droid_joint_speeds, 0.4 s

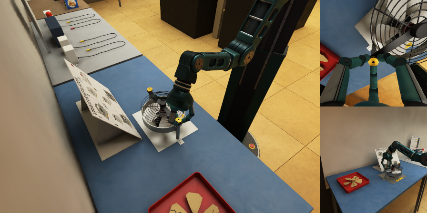R joints 26 20 90 15 -73 159, 518 -179 133, 0 1 -100, -100 7 0, 20, tips 0 -19 152, 16 9 152, -15 9 152. Torso joints 841. Base. Camera 958 26 717, -58 -38 -72, -52 86 -4

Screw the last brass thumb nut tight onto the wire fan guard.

[0.12, 0.09, -0.14, 0.57, -0.23, -0.90, 0.84, 0.000, -0.027, 0.008, 0.027, 0.015, 0.012, -0.031, 0.018, 0.014, 0.000, 0.000, 0.000, 0.000]
